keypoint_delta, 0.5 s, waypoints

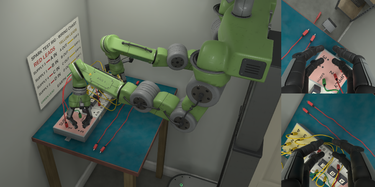R -92 945 1227, 13 98 18, 34 13 -93, 19, tips 18 -17 147, 18 17 147, -18 18 147, -18 -17 147. L -255 971 944, -5 95 -30, -96 -12 -23, 19, tips 18 18 146, 18 -17 147, -18 -18 147, -18 18 146. Base. Camera 1092, 1 64 77, 100 -2 0

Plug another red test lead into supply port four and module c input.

R558537551521467560556468573t500500500i500501500m500500501r500500500 L574540502468461445478459414t500500500i500500500m500500500r500500500
